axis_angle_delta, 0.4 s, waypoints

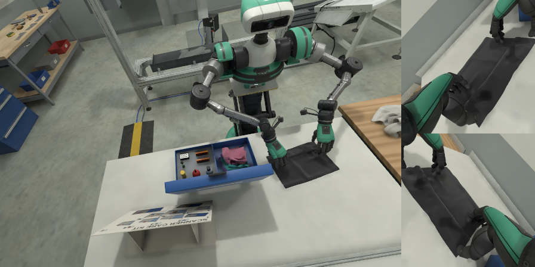R 527 -37 895, -1 -2 -100, 87 49 -2, 60, tips 15 9 124, 21 84 125, 4 84 125, -13 85 122, -27 86 109. L 496 181 896, -1 0 -100, -97 24 1, 60, tips 15 -9 124, 21 -84 125, 4 -84 125, -13 -85 121, -28 -87 109. Base. Camera 974 -364 1781, -62 -4 -78, 12 98 -14

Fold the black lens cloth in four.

right position: 0.3 0.3 0.8; rotation: 0.48 -0.86 -0.17 18.1; gripper: 6.0; thumb: 0.0 0.0 0.0; index: 0.0 0.0 0.0; middle: 0.0 0.0 0.1; ring: 0.0 0.0 0.0; little: 0.0 -0.1 0.0
left position: 0.0 0.3 0.8; rotation: -0.23 -0.95 0.21 18.6; gripper: 6.0; thumb: 0.0 0.0 0.0; index: 0.0 0.0 0.0; middle: 0.0 0.0 -0.1; ring: 0.0 0.0 0.0; little: 0.0 0.0 0.0
base: 0.0 0.0 0.0
